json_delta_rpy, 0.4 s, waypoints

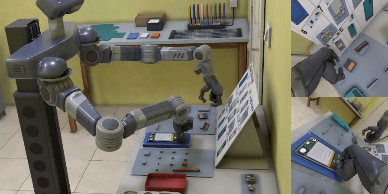R 508 -35 15, 0 4 -100, 4 100 4, 2, tips 18 34 107, 19 58 108, 7 43 69, -9 41 61, -21 40 55. L 613 196 58, -38 6 -92, -89 24 39, 11, tips 18 -28 107, 18 -65 108, 6 -44 74, -10 -40 66, -21 -39 60. Base. Camera 700 -1602 895, -19 90 -40, 98 17 -8

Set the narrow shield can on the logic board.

{"right": {"position": {"x": 0.0, "y": 0.1, "z": -0.1}, "grip": 0.06, "thumb": {"thumb_x": 0.2, "thumb_y": -2.5, "thumb_z": 0.1}, "index": {"index_x": 0.0, "index_y": 3.1, "index_z": 0.1}, "middle": {"middle_x": 0.0, "middle_y": 0.0, "middle_z": 1.5}, "ring": {"ring_x": -0.1, "ring_y": -0.3, "ring_z": 0.0}, "little": {"little_x": 0.1, "little_y": 0.0, "little_z": 1.0}}, "left": {"position": {"x": -0.1, "y": 0.2, "z": 0.0}, "thumb": {"thumb_x": -0.4, "thumb_y": 0.3, "thumb_z": 0.2}, "index": {"index_x": -0.1, "index_y": -0.1, "index_z": 0.1}, "middle": {"middle_x": -0.1, "middle_y": -0.3, "middle_z": 0.6}, "ring": {"ring_x": -0.1, "ring_y": 0.0, "ring_z": -0.8}, "little": {"little_x": 0.4, "little_y": 0.0, "little_z": 0.4}}}
